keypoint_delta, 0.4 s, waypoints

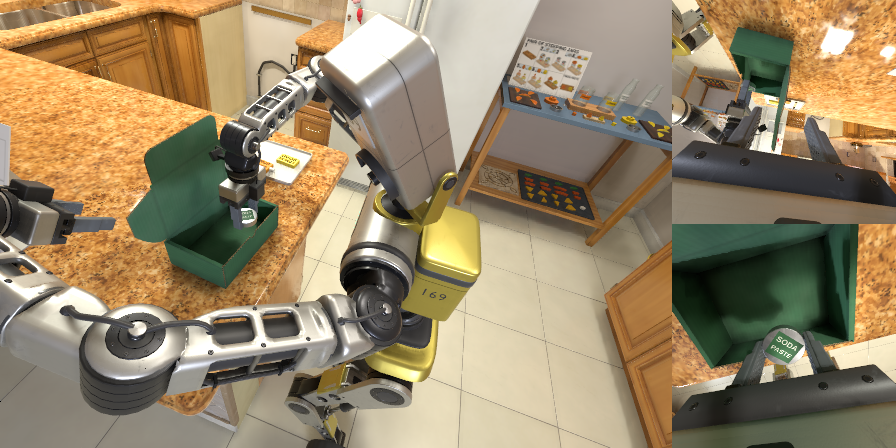R -142 568 583, 0 100 0, 39 0 92, 52. L -354 425 401, 31 65 70, -92 0 40, 60. Base. Camera 677, 9 69 71, 99 -13 0

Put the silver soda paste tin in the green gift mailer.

R492569503503499507499499494 L500500500 B500500500
